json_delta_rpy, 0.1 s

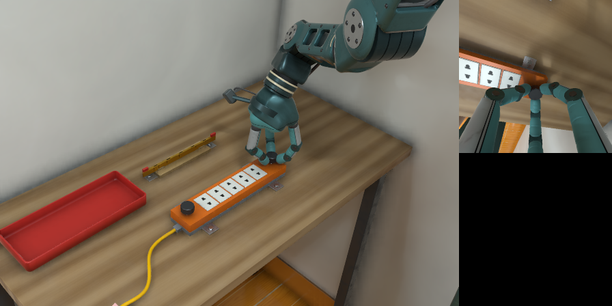R 406 -113 47, -1 -11 -99, -13 -99 11, 18, tips 0 -18 152, 15 9 152, -14 8 151. Base. Camera -174 577 733, 57 -56 -61, -67 -74 5

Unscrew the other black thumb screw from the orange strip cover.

{"arm": {"position": {"x": 0.1, "y": 0.3, "z": -0.1}, "rotation": {"roll": -0.1, "pitch": -0.5, "yaw": 12.5}, "grip": 0.02}}
